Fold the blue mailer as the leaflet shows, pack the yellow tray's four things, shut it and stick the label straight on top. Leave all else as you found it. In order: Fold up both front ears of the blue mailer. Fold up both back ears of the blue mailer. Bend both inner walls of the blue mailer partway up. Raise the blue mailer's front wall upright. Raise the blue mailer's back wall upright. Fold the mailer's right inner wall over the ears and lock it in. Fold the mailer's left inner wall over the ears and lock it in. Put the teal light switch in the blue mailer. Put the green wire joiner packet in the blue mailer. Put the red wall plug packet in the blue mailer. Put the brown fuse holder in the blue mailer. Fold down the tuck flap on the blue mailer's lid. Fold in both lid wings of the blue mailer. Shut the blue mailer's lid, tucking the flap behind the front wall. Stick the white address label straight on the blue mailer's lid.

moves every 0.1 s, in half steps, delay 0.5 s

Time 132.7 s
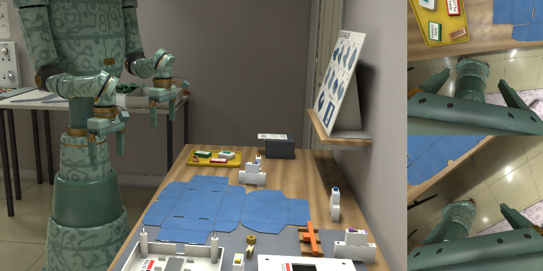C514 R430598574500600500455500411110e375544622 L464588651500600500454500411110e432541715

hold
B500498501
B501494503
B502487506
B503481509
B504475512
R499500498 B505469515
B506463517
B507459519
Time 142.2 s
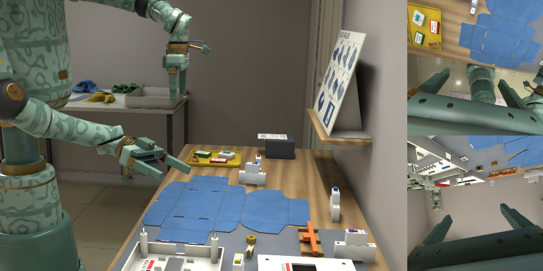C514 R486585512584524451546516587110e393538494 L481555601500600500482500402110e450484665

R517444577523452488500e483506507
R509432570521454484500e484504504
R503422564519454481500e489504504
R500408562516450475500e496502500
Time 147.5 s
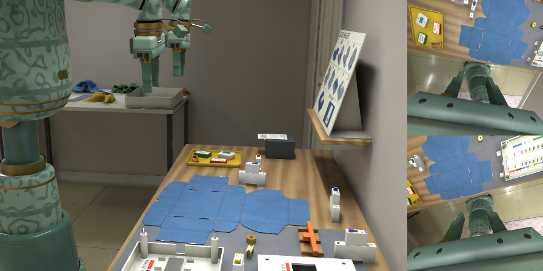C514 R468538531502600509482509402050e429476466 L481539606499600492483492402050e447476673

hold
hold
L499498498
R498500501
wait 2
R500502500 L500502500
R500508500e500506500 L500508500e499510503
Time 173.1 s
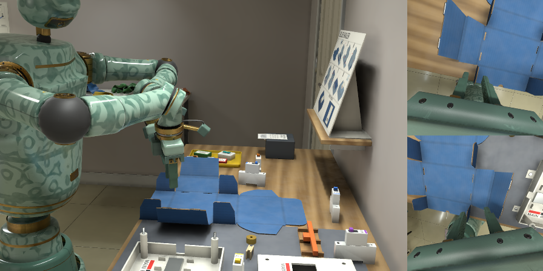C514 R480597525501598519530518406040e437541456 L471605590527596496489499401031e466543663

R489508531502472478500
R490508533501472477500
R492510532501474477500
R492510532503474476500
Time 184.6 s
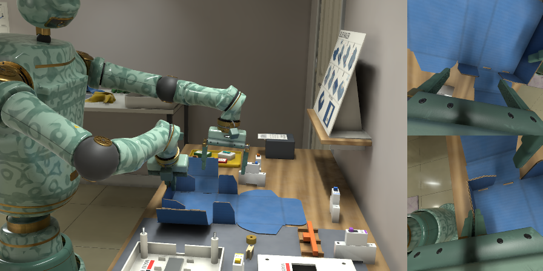C514 R477619571504586550600501490002e445567477 L516611583491600501401491510110e471555635

hold
hold
R499502498
hold
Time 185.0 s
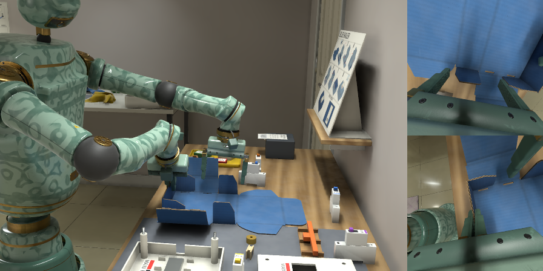C514 R477619571504586550600501490002e445566477 L516617583491600501401491510110e470559635

hold
R499504498498500501508 L497512499
R499506498 L494522501
L488516502
R499508498 L485506501
L483500502
L483498502
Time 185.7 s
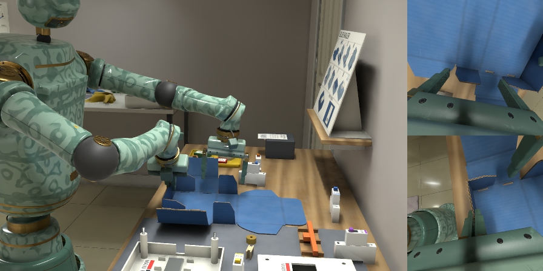C514 R477619570504586550600501490002e445567477 L516617583491600501401491510110e470559635

R500508500 L482492501
L479484500
L476480502
L472480504
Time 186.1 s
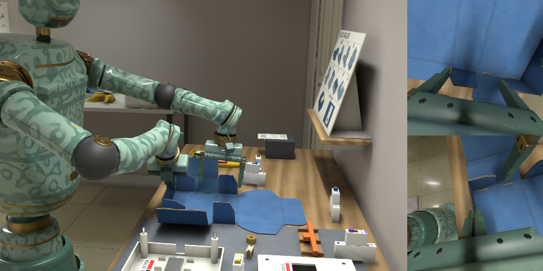C514 R477619570504586550600501491003e445567477 L513620584492600501401491510110e469561636

L467480502500500504500
L462480502499500507500
L461484503
L459490504501500506500
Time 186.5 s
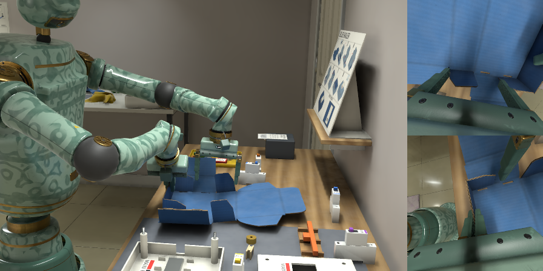C514 R476620570502587550600502492003e445567477 L510617584493600501401493510110e469560639

L458494502500500509500
L458500502
L458506502500500509500
L460510501
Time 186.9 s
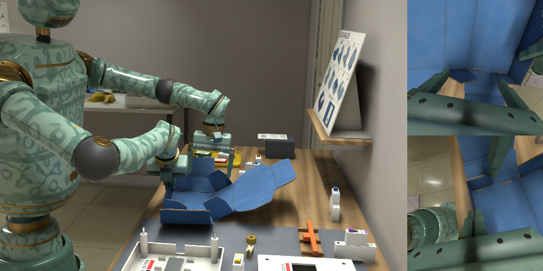C514 R476620570502587550600502492003e445567477 L504612585492600501401492510110e469558644

L463516500500500504500
L468520499500500500500
L480524502498500492500
L494528501498500483500e485530515
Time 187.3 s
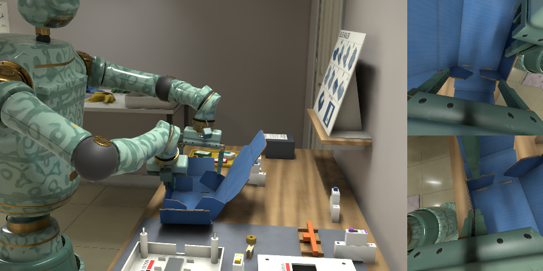C514 R476620570502587550600502492003e445567477 L496610585491600501401491510110e469556649

L499532503497500479500
L501534502497502479497
R506504499500504500500 L501530502499502489500
L501522502501500502497
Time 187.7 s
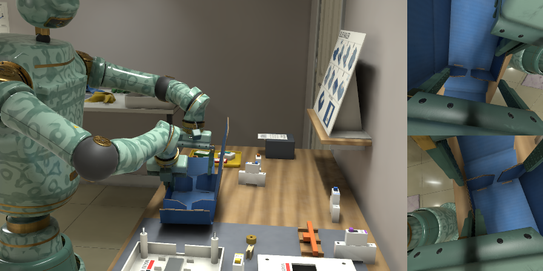C514 R476620570502587550600502492003e445567477 L490611585494600501401494509110e468557652

L502518504
L502518504499500507497
hold
L501518502501500506497
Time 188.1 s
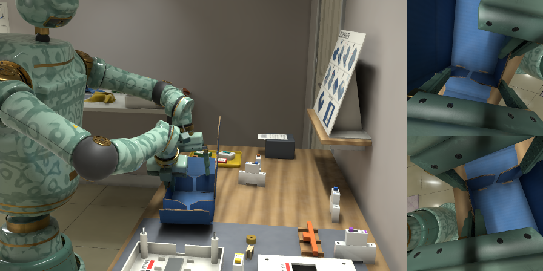C514 R476620571503587550600501491003e445567477 L490615585514599499402514510107e465562655

hold
R501504497 L499518503
hold
R502500499500500500500
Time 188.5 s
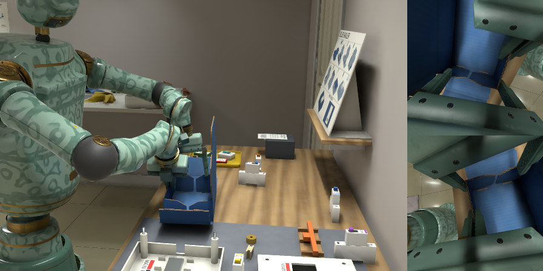C514 R476620571503587550600502491003e445567477 L490615585515599498402516510101e464562656

hold
hold
hold
R502500499500500500500
hold
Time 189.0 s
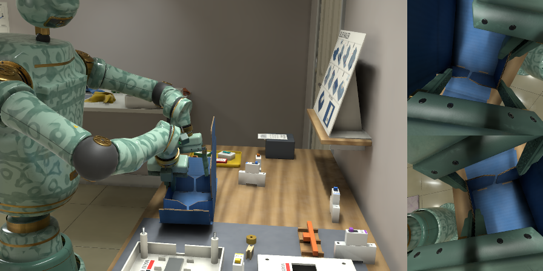C514 R477620571503586550600502491003e445567477 L490615585516599499402516510100e464562656

hold
hold
R502500499500502500517
hold
hold
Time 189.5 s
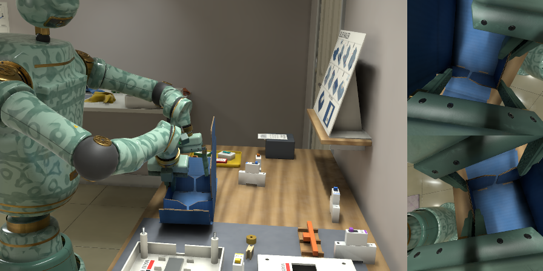C514 R477620571502586550600502493003e445567477 L490615585516599499402516510100e464562656

hold
hold
R500484488500504500500
R498462476
R498446462499506503500
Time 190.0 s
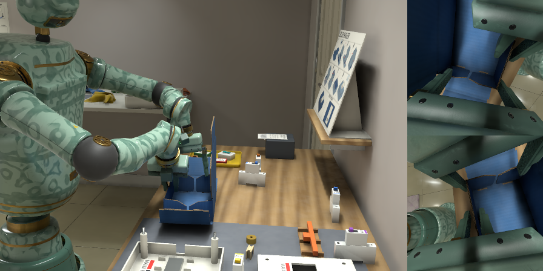C514 R477620570502586550600502492020e445567477 L490615585516599499402516510100e464562656

R500440454498510508500
R499450453499516514500
R498464455497524520500
R501472456496528523500
R501474456497528524500
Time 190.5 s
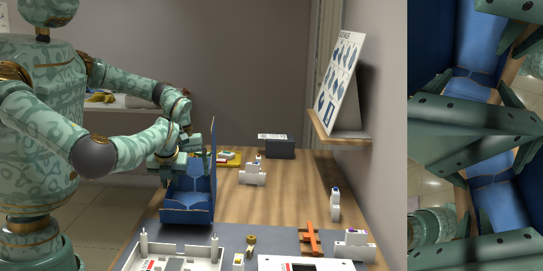C514 R476616568504586550599502490020e445564474 L490615585516599499402516510100e464562656

R500474454499528523500
R500474454498528522500
R504480457496528518500
R509486459498528513497
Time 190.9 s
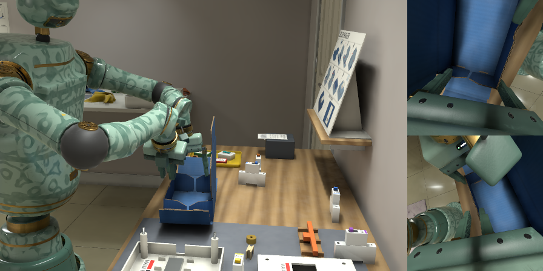C514 R476605558502587548597510477020e443556466 L490615585516599499402516510100e464562656

R514494458498530501500
R519496460499532489497
R520500462498532483500
R522504461498530483497
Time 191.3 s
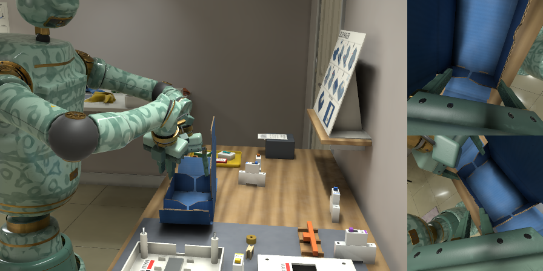C514 R475599548498588547586526456020e439550460 L490615585516599499402516510100e464562656

R524504460498530483500
R524504460498532483500
R521504459498532483500
R523504458498532483497
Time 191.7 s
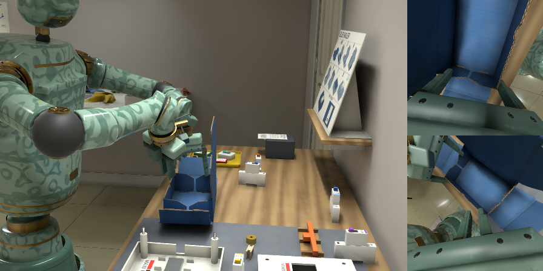C514 R478597538507589546573526437015e433547453 L490615585516599499402516510100e464562656

R523504458497532481500
R523502458497532481500
R522502456498532483500
R522502456498532483500
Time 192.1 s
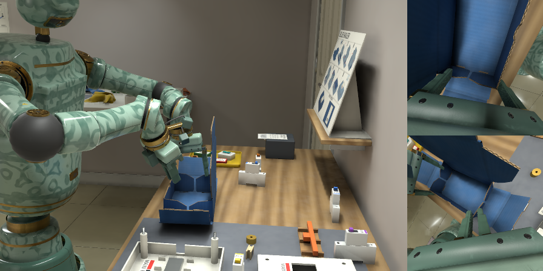C514 R483597529530587540559516421012e426547448 L490615585516599499402516510100e464562656

R522504456498532483500
R519504455498532483491
R519504455498532483500
R518504458498532483500
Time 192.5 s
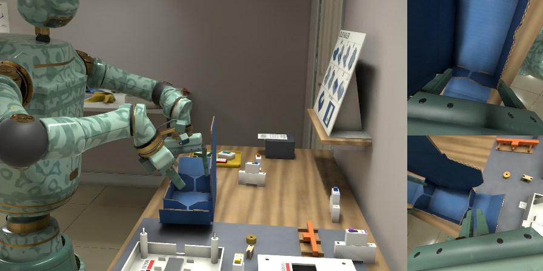C514 R487598520550582528539508408009e420549444 L490615585516599499402516510100e464562656

R516508462498530483500
R514516467496528484500e504518507
R512534475497520490500
R508554486500508496500
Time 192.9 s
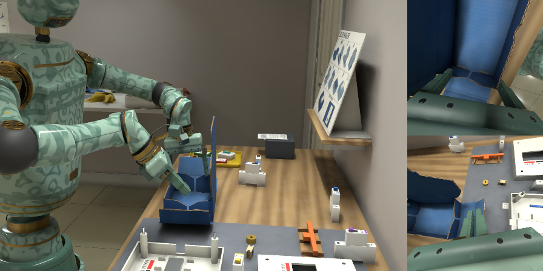C514 R491598510565575513517503401000e417551442 L490615585516599499402516510100e464562656

R504560495
R502554499
R501532502
R501512502
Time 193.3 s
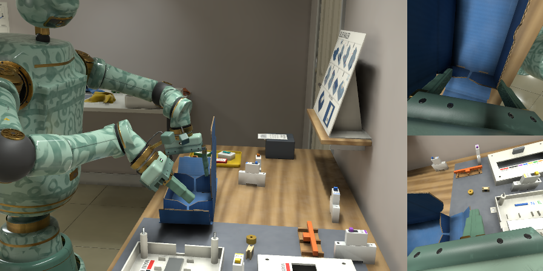C514 R495600502575566496494500400000e416555443 L490615585516599499402516510100e464562656

hold
hold
L499518503
hold
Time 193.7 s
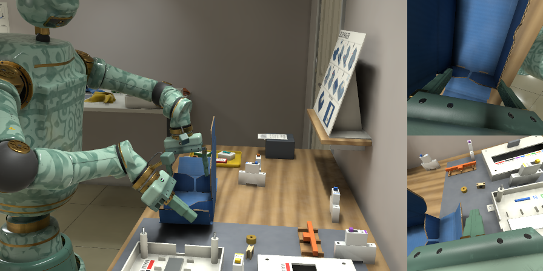C514 R496612500576564493490500400000e415561445 L490615585516599499402516510100e464562656

R503500501
R504500500
R504500500
hold
R503500501
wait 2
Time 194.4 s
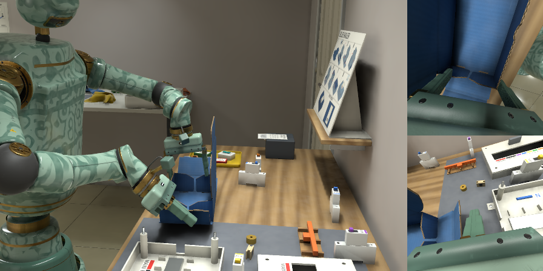C514 R496613500576564493491500400000e415561445 L490615585516599499402516510100e464562656

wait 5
R510506510500496500500
R518506520500494500500
R515484531
R509458541500498500515e534488516
R505450543
R505454543499500503521
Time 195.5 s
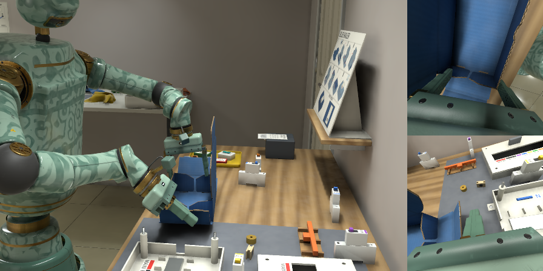C514 R496613500577564493491500400000e416561445 L490615585516599499402516510100e464562656

R505462543
R505468547500500500515
R504476550
R504486553
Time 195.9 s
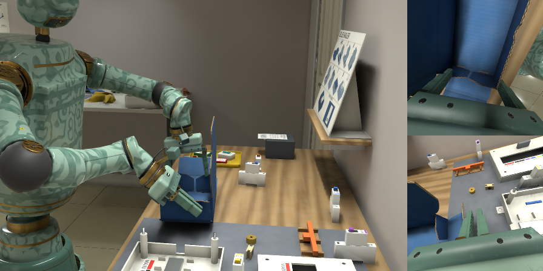C514 R499608507577564495494500400015e420561448 L490615585516599499402516510100e464562656

R505498554
R505510554e535514543
R505522552
R504530545
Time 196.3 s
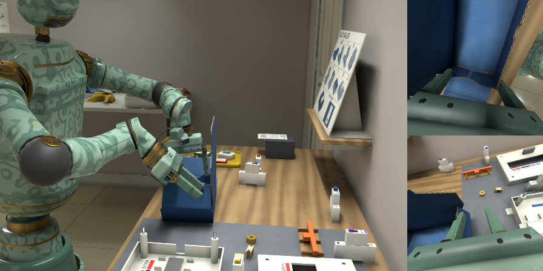C514 R499600517576564495494500400045e428560453 L490615585516599499402516510100e464562656

R504542537
R503552526501500502497
R500562513e497524515
R501568502e492520507
